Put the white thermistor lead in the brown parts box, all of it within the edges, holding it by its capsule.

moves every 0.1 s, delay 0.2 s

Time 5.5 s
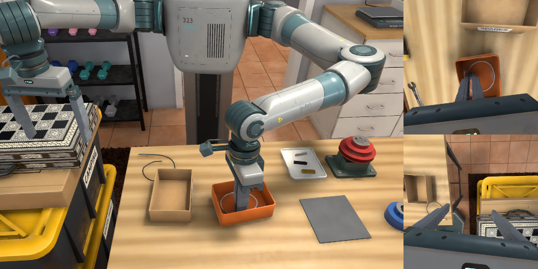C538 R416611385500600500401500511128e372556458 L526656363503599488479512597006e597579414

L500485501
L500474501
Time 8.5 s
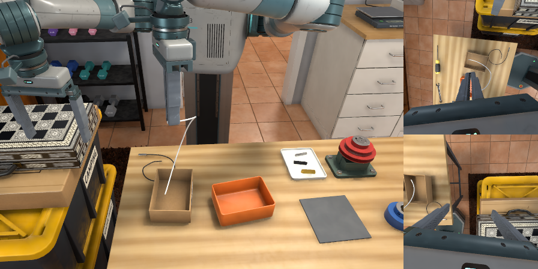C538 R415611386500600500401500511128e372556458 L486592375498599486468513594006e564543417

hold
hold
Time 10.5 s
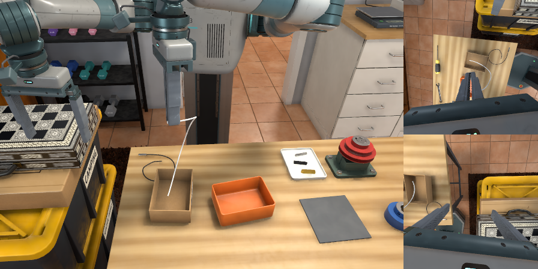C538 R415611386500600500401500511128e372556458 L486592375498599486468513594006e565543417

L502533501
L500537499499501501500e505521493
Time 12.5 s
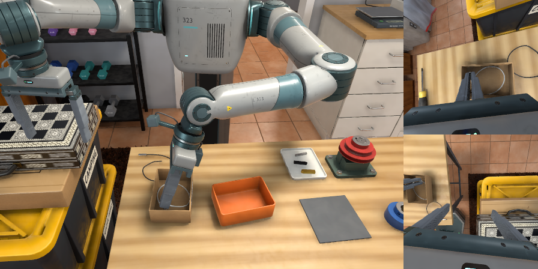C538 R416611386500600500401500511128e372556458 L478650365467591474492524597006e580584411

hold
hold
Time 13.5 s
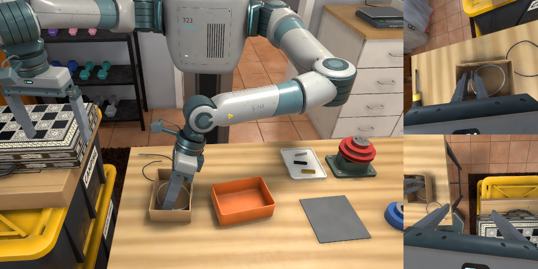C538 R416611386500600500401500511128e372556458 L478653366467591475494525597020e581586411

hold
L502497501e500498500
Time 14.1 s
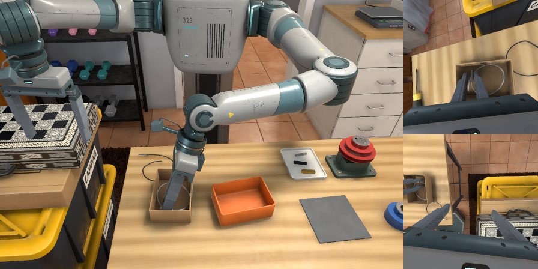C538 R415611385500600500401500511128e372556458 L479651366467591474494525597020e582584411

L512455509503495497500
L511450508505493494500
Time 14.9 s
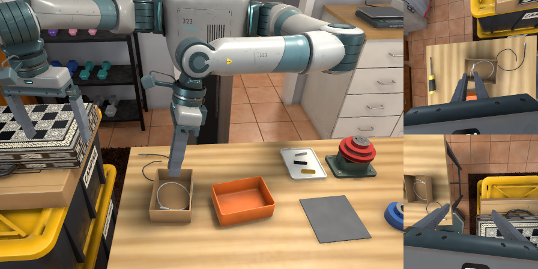C538 R416611386500600500401500511128e372556458 L485620370482596479480517596020e577562412

L503487502
L502493501
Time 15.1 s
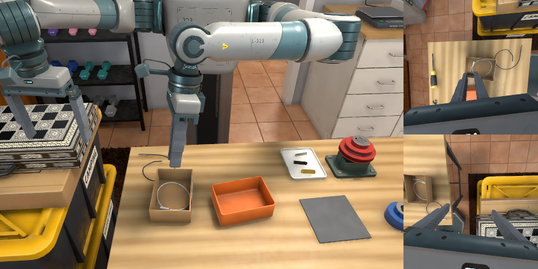C538 R415611386500600500401500511128e372556458 L485616371486597481477516596020e574558413

hold
hold
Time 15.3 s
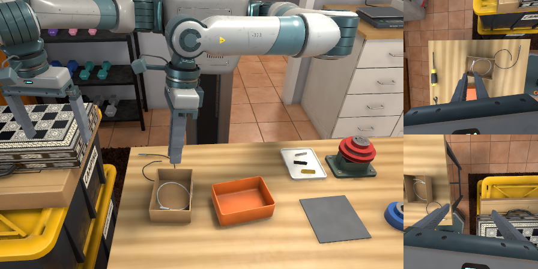C538 R415611386500600500401500511128e372556458 L485614371488597481476516596020e574557413

hold
hold
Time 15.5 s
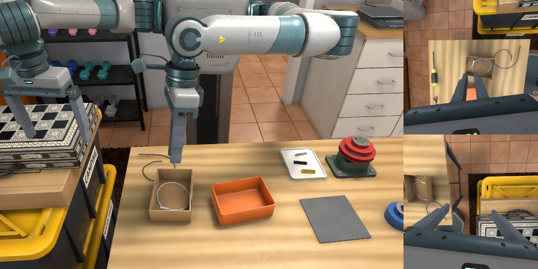C538 R416611386500600500401500511128e372556458 L485614371488597481476516596020e574557413

hold
hold
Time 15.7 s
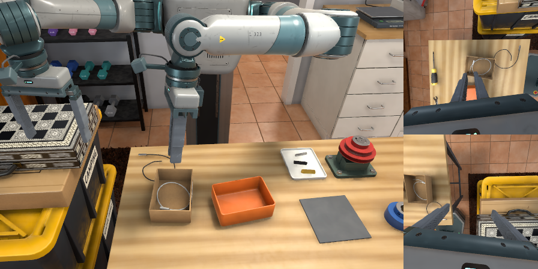C538 R416611386500600500401500511128e372556458 L485614371488597481476516596020e574557413

hold
hold
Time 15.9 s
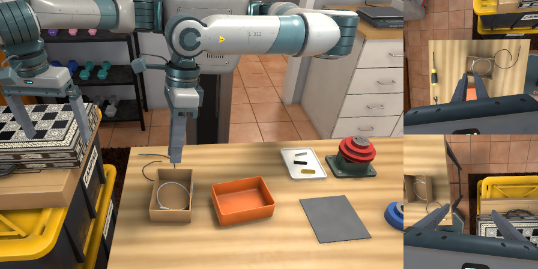C538 R415611386500600500401500511128e372556458 L485614371488597481476516596020e574557413

hold
hold
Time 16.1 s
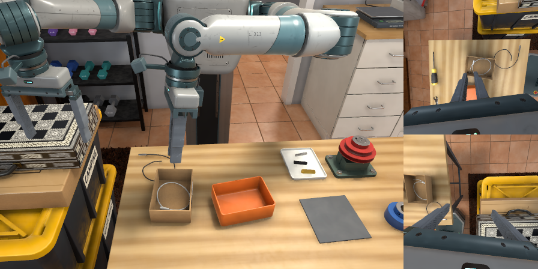C538 R416611386500600500401500511128e372556458 L485614371488597481476516596020e574557413

done
